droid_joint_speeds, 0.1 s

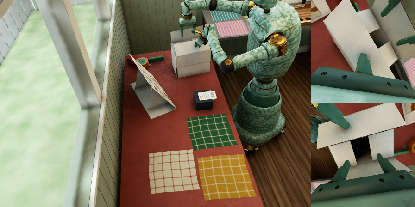R joints 101 28 -71 76 141 -137 3, 567 -169 281, 0 5 -100, 99 14 0, 80. L joints 84 15 -67 101 91 -94 76, 522 -67 239, 36 -48 -80, -57 -79 22, 0. Torso joints 295. Base. Camera 744 1640 1353, 6 -72 -70, -99 3 -11

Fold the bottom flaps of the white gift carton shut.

[0.14, 0.06, 0.05, -0.18, 0.19, -0.06, -0.11, 0.31, -0.01, -0.02, -0.01, -0.02, -0.03, 0.01, 0.00, 1.00, 0.000, 0.000, 0.000, 0.00]
